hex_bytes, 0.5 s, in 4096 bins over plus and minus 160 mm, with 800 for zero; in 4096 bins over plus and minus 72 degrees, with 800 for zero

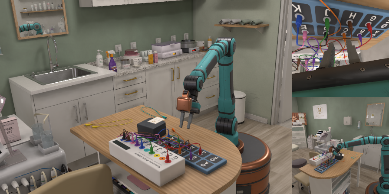R 160 618 1358, -27 81 -52, 90 2 -44, 28. Base. Camera 740, -2 32 95, 100 6 0

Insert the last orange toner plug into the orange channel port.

BFC6973B76E9A3B4F7BFD800800800
